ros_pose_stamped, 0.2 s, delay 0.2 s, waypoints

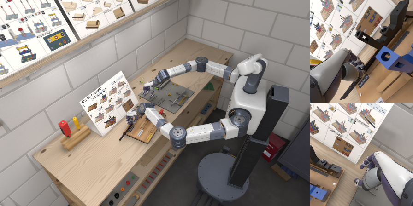R 733 -38 102, 3 25 -97, 100 -10 0, 20, tips 15 22 124, 15 71 125, 6 44 74, -10 40 66, -21 39 59. L 749 220 49, 10 25 -96, -95 31 -2, 0, tips 16 -40 124, 21 -54 126, 4 -52 124, -12 -49 120, -27 -50 109. Base. Camera 216 1123 1253, 26 -67 -70, -93 -36 -1
right_pose: {position: {x: 0.7334, y: -0.0376, z: 0.1023}, orientation: {x: -0.734, y: -0.667, z: -0.096, w: 0.085}}
right_gripper: {position: 0.0204}
right_thumb: {thumb_x: 0.0150, thumb_y: 0.0220, thumb_z: 0.1241}
right_index: {index_x: 0.0149, index_y: 0.0712, index_z: 0.1249}
right_middle: {middle_x: 0.0062, middle_y: 0.0435, middle_z: 0.0741}
right_ring: {ring_x: -0.0097, ring_y: 0.0399, ring_z: 0.0658}
right_little: {little_x: -0.0210, little_y: 0.0386, little_z: 0.0592}
left_pose: {position: {x: 0.7489, y: 0.2195, z: 0.0494}, orientation: {x: -0.583, y: 0.801, z: 0.073, w: 0.114}}
left_gripper: {position: 0.0000}
left_thumb: {thumb_x: 0.0155, thumb_y: -0.0403, thumb_z: 0.1242}
left_index: {index_x: 0.0212, index_y: -0.0541, index_z: 0.1260}
left_middle: {middle_x: 0.0045, middle_y: -0.0518, middle_z: 0.1243}
left_ring: {ring_x: -0.0122, ring_y: -0.0491, ring_z: 0.1204}
left_little: {little_x: -0.0273, little_y: -0.0496, little_z: 0.1093}
base: {forward: 0.0000, left: 0.0000, turn_left: 0.000}

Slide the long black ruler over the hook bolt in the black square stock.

right_pose: {position: {x: 0.7329, y: -0.0380, z: 0.1033}, orientation: {x: -0.735, y: -0.666, z: -0.093, w: 0.084}}
right_thumb: {thumb_x: 0.0152, thumb_y: 0.0212, thumb_z: 0.1240}
right_index: {index_x: 0.0147, index_y: 0.0709, index_z: 0.1248}
right_middle: {middle_x: 0.0062, middle_y: 0.0437, middle_z: 0.0728}
right_ring: {ring_x: -0.0098, ring_y: 0.0399, ring_z: 0.0657}
right_little: {little_x: -0.0211, little_y: 0.0388, little_z: 0.0588}
left_pose: {position: {x: 0.7479, y: 0.2170, z: 0.0494}, orientation: {x: -0.583, y: 0.802, z: 0.072, w: 0.113}}
left_thumb: {thumb_x: 0.0155, thumb_y: -0.0438, thumb_z: 0.1232}
left_index: {index_x: 0.0212, index_y: -0.0506, index_z: 0.1250}
left_middle: {middle_x: 0.0037, middle_y: -0.0505, middle_z: 0.1237}
left_ring: {ring_x: -0.0122, ring_y: -0.0492, ring_z: 0.1204}
left_little: {little_x: -0.0271, little_y: -0.0505, little_z: 0.1093}
